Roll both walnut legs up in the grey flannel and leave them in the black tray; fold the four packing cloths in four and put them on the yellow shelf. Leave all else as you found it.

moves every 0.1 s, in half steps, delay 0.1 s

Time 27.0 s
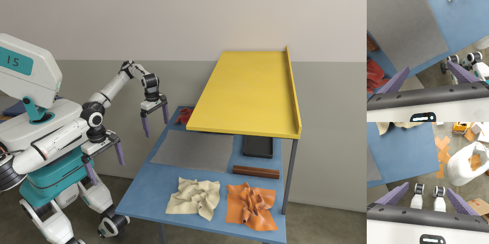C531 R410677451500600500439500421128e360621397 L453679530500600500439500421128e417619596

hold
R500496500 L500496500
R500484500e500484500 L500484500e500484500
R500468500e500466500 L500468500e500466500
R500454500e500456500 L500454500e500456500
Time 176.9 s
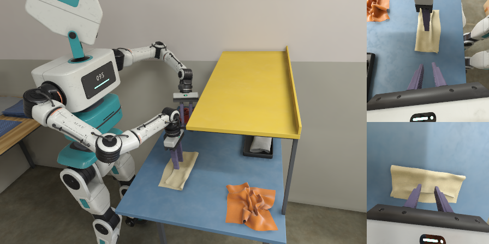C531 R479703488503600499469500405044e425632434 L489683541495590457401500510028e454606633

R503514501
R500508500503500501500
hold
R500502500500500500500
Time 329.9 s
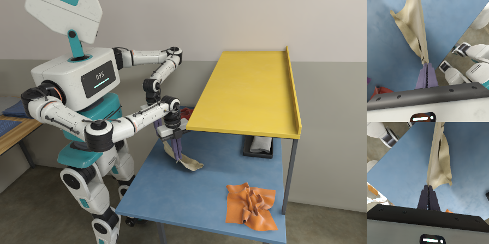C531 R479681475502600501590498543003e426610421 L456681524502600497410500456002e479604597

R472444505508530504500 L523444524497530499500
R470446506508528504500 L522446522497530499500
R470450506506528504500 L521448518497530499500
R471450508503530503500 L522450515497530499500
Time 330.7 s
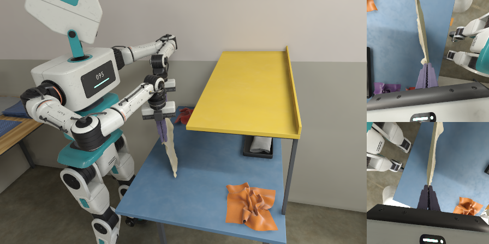C531 R466658478501600507600499499003e422601413 L466657532500600492400500499002e472592612

R470458511503528501500 L523458507500528500500
R474462509501524502500 L520462503500526500500
R480472509501518502500 L518472502500520500500
R487482507500512500500 L511482502500512500500
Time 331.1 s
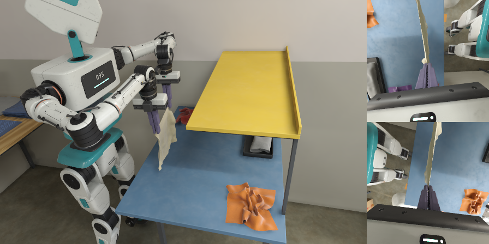C531 R460648481503600508598499478003e421597412 L471648533498600492402500520002e471589614

R494490502 L506492500499506498500
hold
R500500500501500502500 L500500500
hold
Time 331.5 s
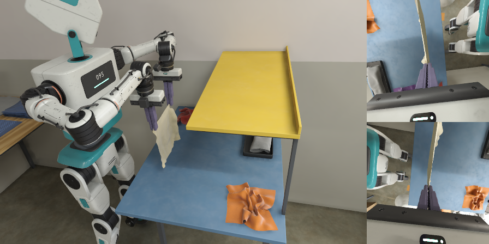C531 R458645482503600508596499473003e421596412 L472646534499600492403501526002e471589614

hold
hold
hold
hold
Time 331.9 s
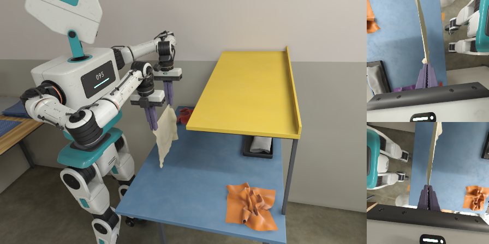C531 R458645482503600508596500473003e421596412 L472645534499600492403501526002e471589614

hold
hold
hold
hold
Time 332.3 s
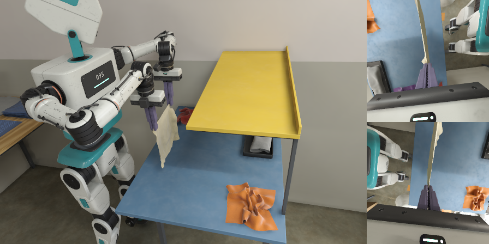C531 R458646482503600508596500473003e421596412 L472646534499600492403501526002e471589614

hold
hold
hold
hold
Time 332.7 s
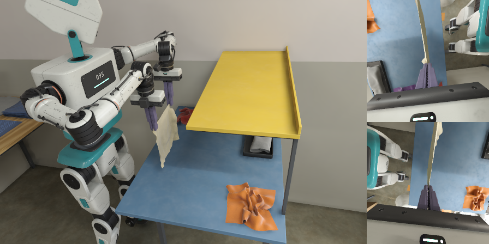C531 R458646482503600508596500473003e421596412 L472646534499600492403501526002e471589614

hold
hold
hold
hold
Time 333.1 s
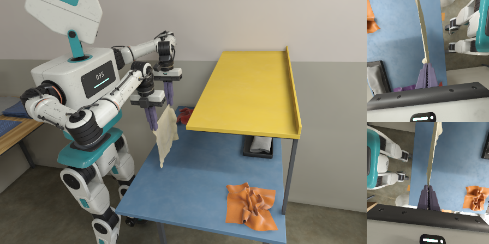C531 R458646482503600508596500473003e421596412 L472646534499600492403501526002e471589614

hold
hold
hold
R508500497498500494500 L509500497499500496500
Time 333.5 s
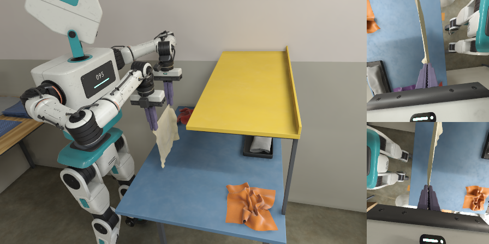C531 R458646482503600508596500473003e421596412 L472646534499600492403501526002e471589614

R517500494496500489500 L519500493497500491500
R526500491496500482500 L526500491494500483500
R537502489495500479500 L535500490495500479500
R542502487493500475500 L542502487493502475500
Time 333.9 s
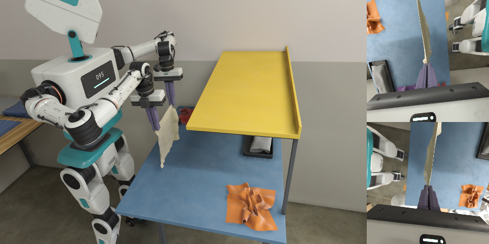C531 R462646480510599506596492473003e420595412 L476646532505599489404508526002e471589614

R546502486493500473500 L547502483493502473500
R549502483493500473500 L549502483493500473500e499498503
R551502482493500473500 L551502482493500473500
R551502482493500473500 L553502482493500473500
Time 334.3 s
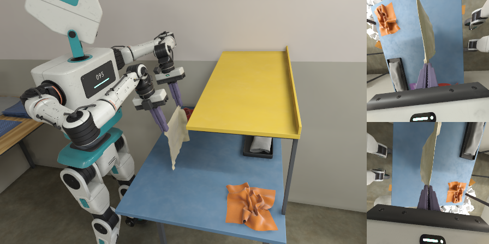C531 R472646477529596501592472474003e419595410 L486646529524596484407527525002e470589614

R552504484493500473500 L554504483493500473500
R559510480493500473500 L559510480492500471500
R566516477493500473500 L566516477492500471500
R568522476493500473500 L568522476493500473500
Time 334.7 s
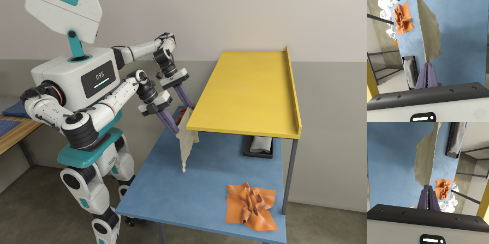C531 R482647474546589496586455476003e418597409 L496647526540589480413544524002e471591614

R562526478493500473500 L562528478493500473500
R543530483495500479500e494520496 L543530485493500479500
R518532492497500486500 L519532493495502487500
R500534500499500496500 L500534500499500496500
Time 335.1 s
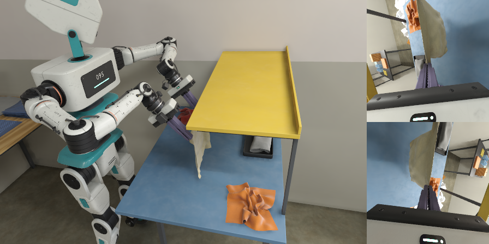C531 R496653469563577491575437479003e418602409 L510653520558578475425562521002e472597612

R485538505502500506500 L485538505501500504500e500506500
R477542506504500511500 L477540506504500511500
R468544507503500516500 L471544508505500515500
R461546509504500518500 L462548511507500519500
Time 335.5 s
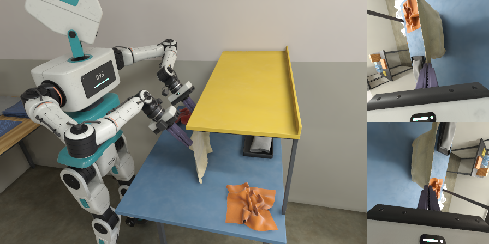C531 R494661469561579492576439479003e417606408 L508661521556579475424561521002e472599612

R456548513505500520500 L454550514507500519500
R448552514503500520500 L448550514507498519500
R444552515503500520500 L444552515507498519500
R444552515505502521500 L444552515507500521500
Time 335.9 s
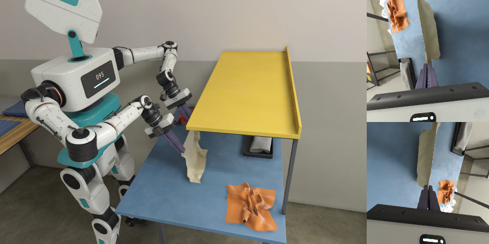C531 R484672472550587494584451477003e417610409 L499672524545587479416549523002e472602612

R444552515505502521500e497516503 L444552515507500521500
R446552515505500520500 L446552515507500519500
R448552514505500520500 L446554515507500519500
R446554515503500520500 L448552514507500519500
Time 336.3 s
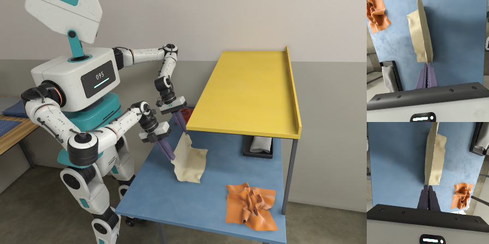C531 R474682475538593497589463475003e416614409 L488682526533593484410537525002e472606611

R448554514503500520500 L448554514507498519500
R448552514505500520500 L448552514505498521500e502512493
R450548513505500520500 L450548513505500520500
R453542512505500520500 L454540514506500517500
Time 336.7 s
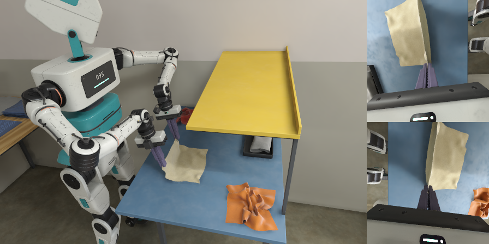C531 R461695478522598500594479474003e415620411 L475695530518598489405520526002e472610610

R460536512504500518500 L458536513506500517500
R463530511501500515500 L463530511505500515500
R467526509500500513500 L467526509507500513500
R471522508501500510500 L473522507505500509500
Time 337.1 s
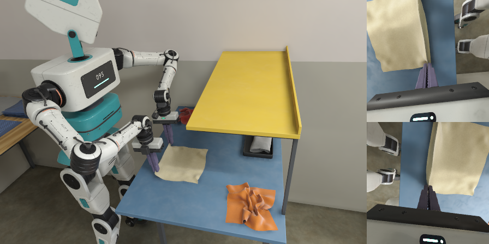C531 R452703481509600502596492474003e414624412 L466703533506600493404508526002e472613608

R477516506501500510500 L477518506503500509500
R484510503 L484510503503500508500
R491506503501500504500 L491506503
L494502502501500502500
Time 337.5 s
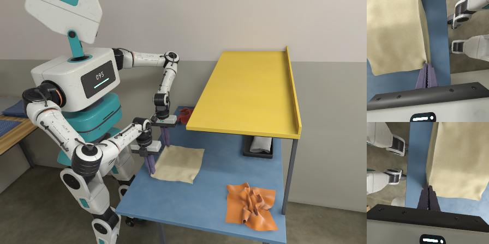C531 R447707482502600503596499474003e414627413 L461707534500600496404501526002e472615607

hold
L500500500
hold
R500500500498500501533 L500500500500500500534
hold
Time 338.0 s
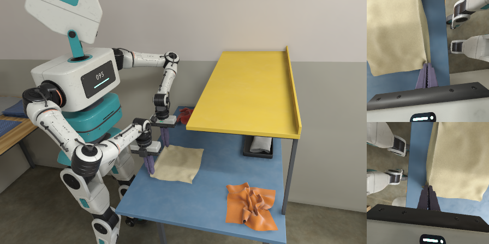C531 R446707483501600504596500474003e414627413 L460707534499600496404500526002e472615607

hold
hold
hold
hold
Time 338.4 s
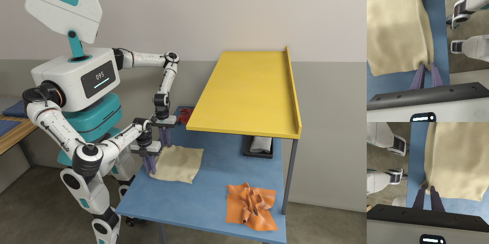C531 R446707483501600503596500474018e414627414 L460707534499600496404500526019e472615607

hold
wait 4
L500500500502500499500
hold
R499498498501502502500 L500498500
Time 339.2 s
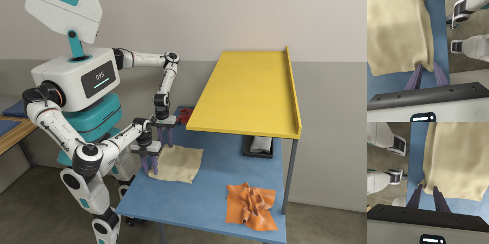C531 R446707483501600503596500474036e414627414 L460707534499600497404500526036e472615607

R501496497 L500496500
R504488499 L500488500
R502476499497500499500 L502476499502500499500
R504466499e510476499 L506466500
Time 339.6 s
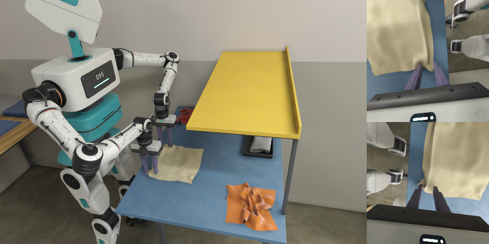C531 R446706482500600503596501473036e414626413 L460706534499600497404500526036e473615607

R508460497498500501500 L508460499502500499500
R515462495 L516462497
R523468492 L526468495503500501500
R538474487498500501500 L542474492
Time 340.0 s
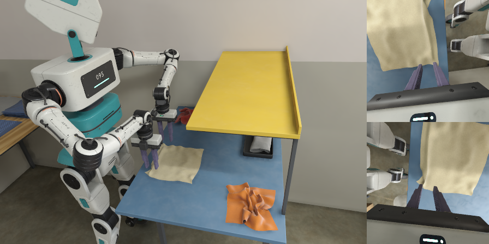C531 R449697481501600501596500473036e416621413 L463697534500600498404500526036e473611607

R551476482 L552476490502500499500
R557478480498500501500 L559478488
R557482480 L559482488502500499500
R547486483 L547486490e509488482
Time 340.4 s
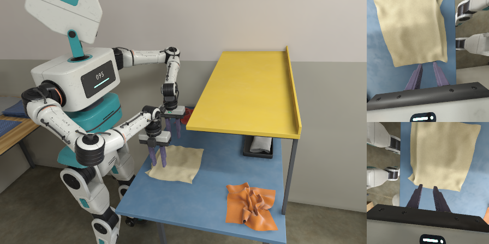C531 R459692478500600500596500473036e419618414 L474692531499600500404500526036e475608605

R532492489 L533492493e507486489
R518496496 L518496496e502494495
hold
R502500499
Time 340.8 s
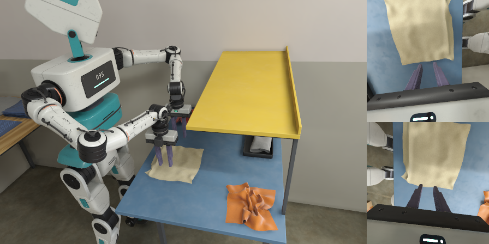C531 R465690476500600500596500473036e421616416 L481690530500600500404499526036e476606603

hold
R499502498498500501503 L500502500
R499508498 L499510498
R499516498 L497518497
R497528499 L496528495
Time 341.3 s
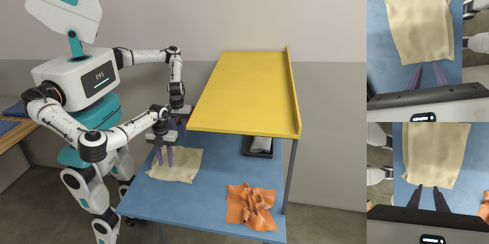C531 R466691475500600499596500473036e421616416 L481691530500600500404500526036e476606603

R497536499 L498534494
R497540499 L495540493
R499542496 L495542491
R497540497 L495542493
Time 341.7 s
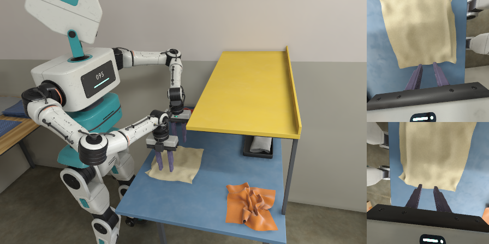C531 R465698475500600499596500473039e420620417 L480698529500600500404500526036e476610601

R497536497 L498536494
R497528499500498500500 L498526494
R500518500 L499518496
R500508500
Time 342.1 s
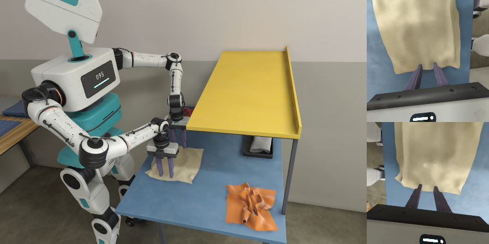C531 R465705474499600499596500473039e419623417 L479705527500600500404499526036e476614598

hold
L500500500
hold
R500502500
R500508500 L500506500
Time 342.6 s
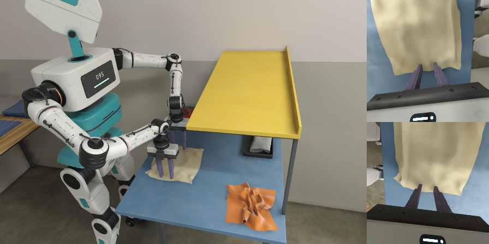C531 R465707474500600499597500474039e419624418 L479707527500600500404500526036e476615598

R500514500 L500514500
R501516502 L500518500
R501516502 L500516500
R500516500500500500497 L500516500
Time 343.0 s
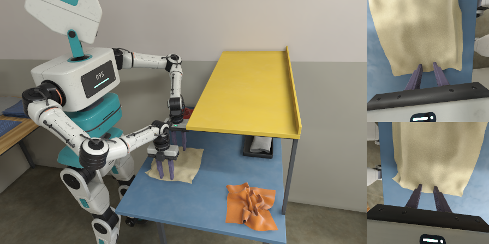C531 R465709474500600499596500474039e419625418 L479709527500600500403500526036e476616597

R500514500 L500514500
R500510500 L500512500
R500508500502500499509 L500510500
L500508500
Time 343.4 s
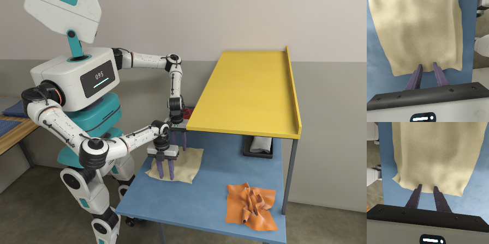C531 R465709474500600499597500474036e419625418 L479709527500600500404500526036e476616597

R500508500500500500497 L500508500500500500497
hold
hold
R498506501
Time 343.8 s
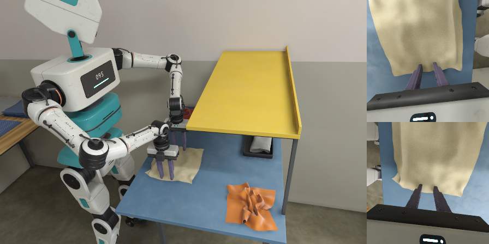C531 R465709474500600499597500474038e419625418 L479709527500600500403500526035e476616597

R498506501500500500496 L500508500500502500496
R500508500
R500508500500500500495 L499508503500500500495
hold
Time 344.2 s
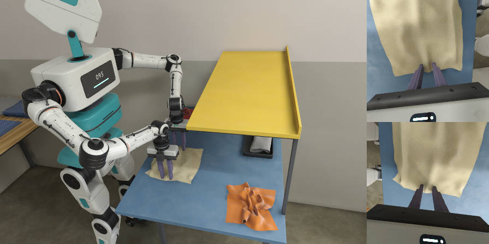C531 R465709475500600499597500474030e419625418 L479709527500600500404500527030e476616597

R499508498500500500496 L499510503500500500496
hold
R499508498500500500497 L501508502500500500497
L501508502501500502490
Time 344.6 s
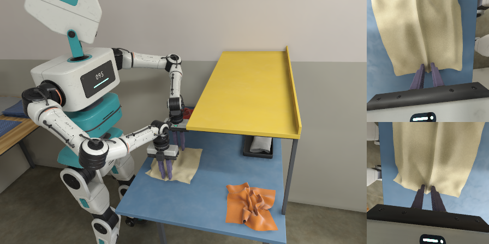C531 R465709475500600499597500474021e418625418 L479709527501600500404501527021e476616597

R499508498501500502497 L501510502501500502497
L501508502500500500505
hold
R499510498
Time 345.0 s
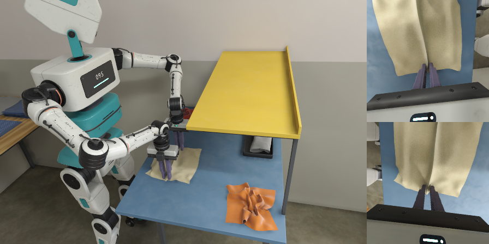C531 R465709475500600500597500474016e418625418 L479709527500600500404500527016e476616597

R499510498500500500496 L499508503500500500496
hold
R499508498 L499510503
hold
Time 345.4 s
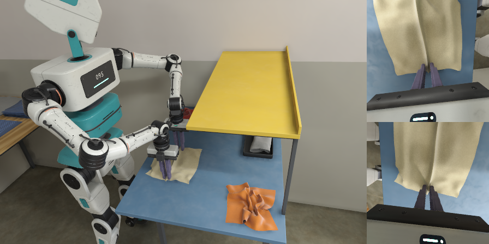C531 R465709475500600500597500474012e418625418 L479709527501600499404501527016e476616598

hold
R499510498
R499510498500502500494 L499508503501500502494
R499510498500502500494 L499508503501500502494
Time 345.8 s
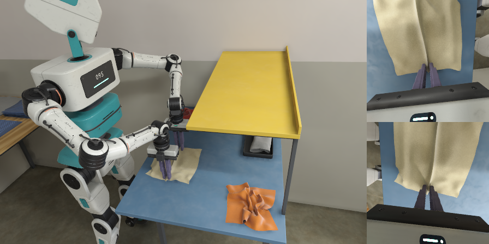C531 R465709475500600500597500474012e418625418 L479709527501600499404501527012e476616598

R499508498498500501494 L501508502502500499495
hold
L501510502
R499510498
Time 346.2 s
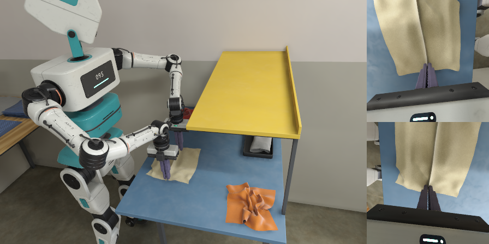C531 R465709475500600499596500474004e419625418 L479709527501600500404501527002e476616597

hold
L499508503
hold
L501510502
R499508498
hold
R499510498
hold
L499508503
hold
L501510502
hold
R499508498
hold
R499510498
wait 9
L501508502
hold
L501510502
R499508498
hold
R499510498
hold
hold
hold
hold
hold
hold
L501508502
hold
L501510502
hold
hold
hold
hold
hold
hold
R499508498
hold
hold
L501508502
L501506502
R499504498 L501504502
R499500498 L501500502
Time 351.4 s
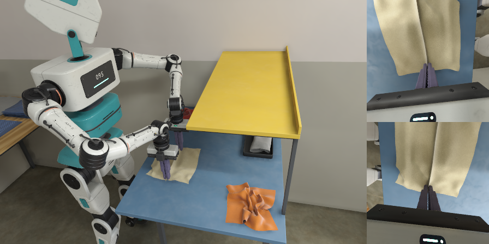C531 R465709475500600499596500474004e419625418 L479709527501600500404501527002e476616597

R499494498 L501494502
R500484500502502499495 L500484500
R500468500501504497500 L502468499499504498500
R497454499499506498500 L505452496499506498500
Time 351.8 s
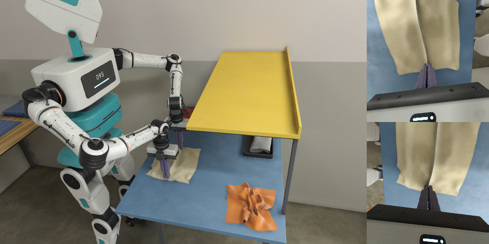C531 R464707475500600500596500473003e418625417 L479707527500600500404500527002e476615598

R495444498499508498500 L509442495499508498500
R496438499499508496500 L511440494499508498500
R493442498498512494500 L514442491496512495500
R492448496495518493500 L517448488495518491500
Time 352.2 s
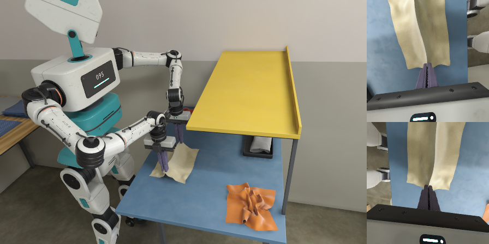C531 R464697474502600499595498469002e418620414 L480697526502600499405502531002e477610599

R490452497494522489500 L522450484494522489500
R488452496493524487500 L526452478493524487500
R487454494493524487500 L531456472493524487500e505472496
R487460494492524490500e506478498 L533460467493524487500
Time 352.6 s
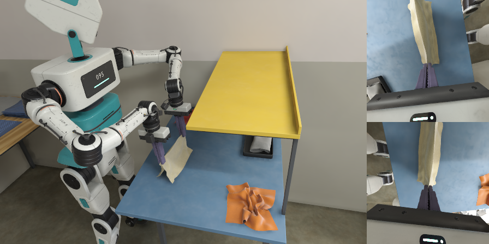C531 R462684474511599494588488454002e418616412 L485684522510599494412511546002e477605601

R488468496492526490500e508480504 L532466465493524487500
R490476495492524490500 L533476467492524488500
R495488493492524490500 L534488463492524488500
R497498491490524491500 L534496458490524489500
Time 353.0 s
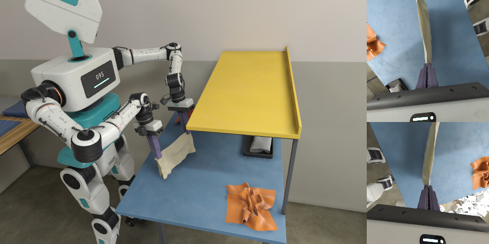C531 R459677472517598487577478440002e419612412 L492677515517598486423521560002e478601599

R497504491488524491500 L534502452488524489500
R499506490488524489500 L535506448488524489500
R499508490488524489500e515492518 L532508446488524489500
R499510490488524491500e520478521 L529510450488524489500
